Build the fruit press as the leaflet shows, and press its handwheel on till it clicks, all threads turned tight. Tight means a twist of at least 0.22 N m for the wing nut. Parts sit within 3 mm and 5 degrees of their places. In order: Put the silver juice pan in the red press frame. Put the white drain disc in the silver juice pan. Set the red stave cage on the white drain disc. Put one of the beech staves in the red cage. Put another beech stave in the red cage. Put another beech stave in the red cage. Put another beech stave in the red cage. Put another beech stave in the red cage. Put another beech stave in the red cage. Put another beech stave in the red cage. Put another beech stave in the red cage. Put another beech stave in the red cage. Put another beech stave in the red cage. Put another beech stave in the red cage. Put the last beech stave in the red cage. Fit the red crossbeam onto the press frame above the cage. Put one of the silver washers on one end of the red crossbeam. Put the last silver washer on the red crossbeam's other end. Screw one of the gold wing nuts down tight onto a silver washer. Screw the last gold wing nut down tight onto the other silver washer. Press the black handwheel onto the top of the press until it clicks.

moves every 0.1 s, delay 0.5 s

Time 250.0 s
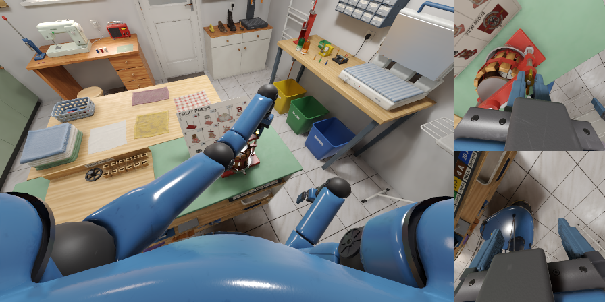C555 R596691302500600500594500465094e546653243 L535649380500600500575500433017e489602316

L499500500500557500500
L500500500500556500500
L500500500500556500500
L500500500500557500500
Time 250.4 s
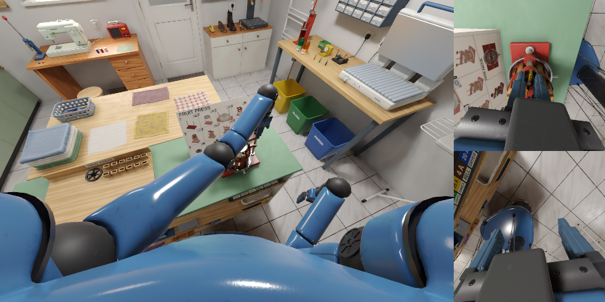C555 R596691302500600500594500465094e546653243 L535649380500600500498500400017e489602315

L499500500500557500500
L499500500500556500500
L499500500500543500536
L500500500500521500500
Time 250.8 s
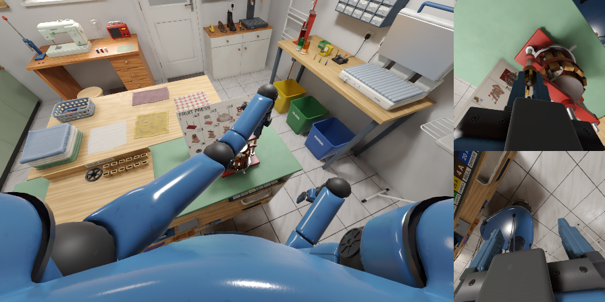C555 R596691302500600500594500465094e546653243 L535649380500600500423500436017e489602316

hold
hold
hold
L500499500
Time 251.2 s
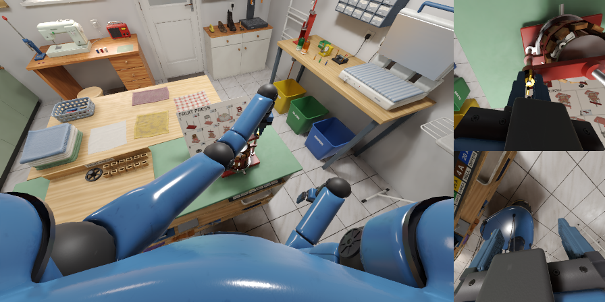C555 R596691302500600500594500465094e545653243 L535649380500600500400500508017e489602316

hold
hold
L500500499500488500500
L500500499500465500500
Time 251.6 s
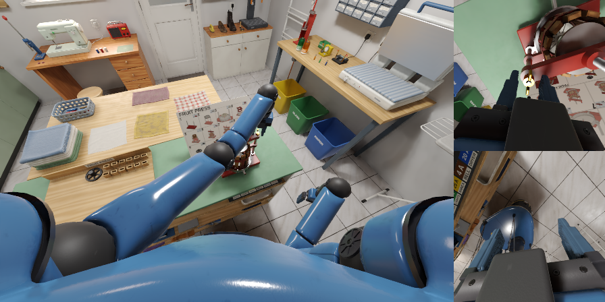C555 R596691302500600500594500465094e546653243 L535649380500600500401500513051e489602316

L500500500500449500500
L500499500500444500500
L500499500500443500500
L499500500500443500500
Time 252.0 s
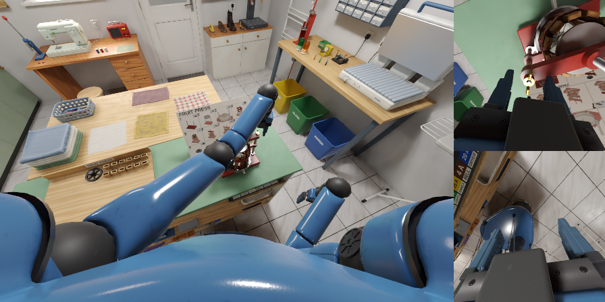C555 R596691302500600500594500465094e546653243 L535649380500600500400500506053e489602316

L499500500500444500500
L500500499500444500500
L500500499500443500500
L500500500500443500500
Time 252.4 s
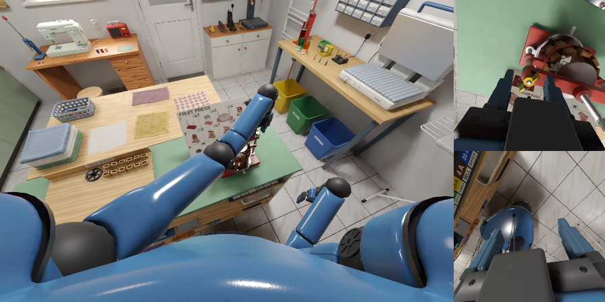C555 R596691302500600500594500465094e546653243 L535649380500600500427500431053e489602316

L500499500500443500500
L500499500500444500500
L500500500500444500500
L500500500500443500500
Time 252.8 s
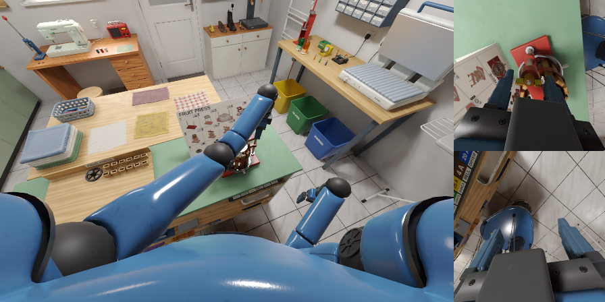C555 R596691302500600500594500465094e546653243 L535649380500600500504500400053e489602315

L500499500500444500500
L500499500500444500500
L500500499500443499500
L500500499500443499500
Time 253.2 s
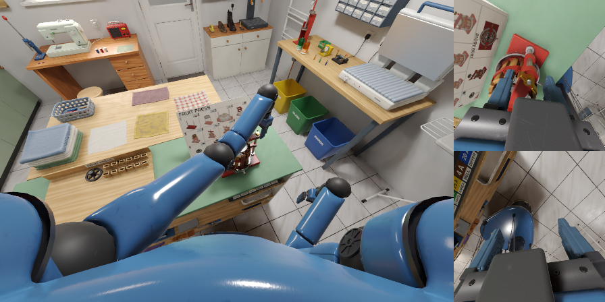C555 R596691302500600500594500465094e546653243 L535649380500600500578500437053e489602316

L499500500500444500500
L499499500500443500500
L500500500500443500500
L500500500500444500500
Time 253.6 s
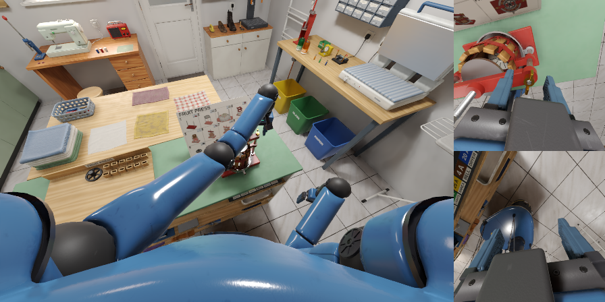C555 R596691302500600500594500465094e546653243 L535649380500600500598500518053e489602315

L500499500500456500500
L500499500500479500500
L500500500500495500500
hold
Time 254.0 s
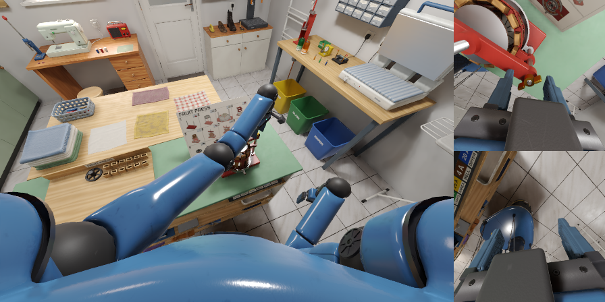C555 R596691302500600500594500465094e546653243 L535649380500600500551500586053e489602315

hold
L500500499500500500460
L500500499500500500460
L500499500500500500460
